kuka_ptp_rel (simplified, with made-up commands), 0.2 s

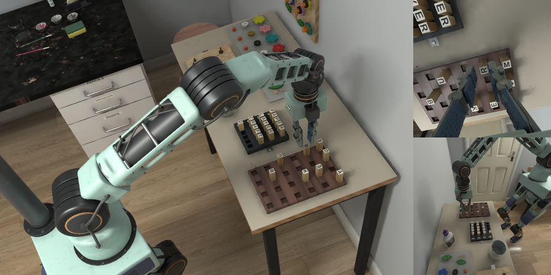R joints 15 58 28 75 -28 55 -57, 631 9 84, -2 0 -100, 96 -27 -2, 22. Torso joints 315. Base. Camera 95 -621 1126, 23 60 -76, 83 -54 -17

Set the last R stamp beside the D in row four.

PTP_REL {A1 0.01, A2 1.31, A3 -0.49, A4 -0.24, A5 -0.36, A6 -1.13, A7 -0.15}
